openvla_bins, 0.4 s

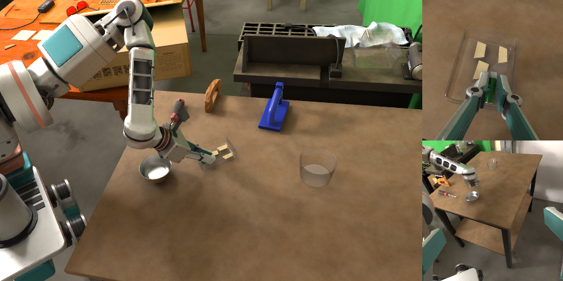R -704 70 626, 88 7 46, 32 62 -71, 144. L -11 50 1139, 67 29 68, 40 64 -66, 14. Camera 1712, -8 -69 -71

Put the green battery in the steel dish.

128 128 128 128 128 128 255 127 123 123 128 128 128 0
